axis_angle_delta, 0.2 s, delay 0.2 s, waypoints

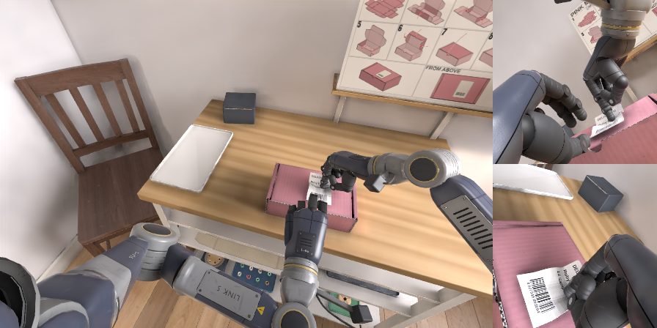R 531 -103 856, 0 29 -96, 73 66 20, 0, tips 21 44 80, 17 48 125, 6 43 75, -10 41 66, -22 39 60. L 427 -72 878, 84 -8 -53, -53 0 -85, 15, tips 15 -32 125, 24 -61 125, 6 -61 125, -10 -40 66, -21 -39 59. Base. Head 12 46. Camera 106 14 1338, 68 14 -72, 21 -98 0

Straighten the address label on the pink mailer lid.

right position: 0.1 0.0 -1.9; rotation: -0.67 0.70 -0.23 1.7; thumb: 0.1 0.0 -0.1; index: -0.3 1.5 0.4; middle: 0.0 0.0 0.0; ring: 0.0 0.0 0.0; little: 0.0 0.0 0.1
left position: 3.1 4.7 1.0; rotation: 0.30 0.61 -0.74 17.5; gripper: 1.4; thumb: 0.0 0.0 -0.1; index: 0.0 0.0 0.0; middle: 0.0 0.0 0.0; ring: 0.0 0.0 -0.1; little: 0.0 0.0 0.0
base: 0.0 0.0 0.0
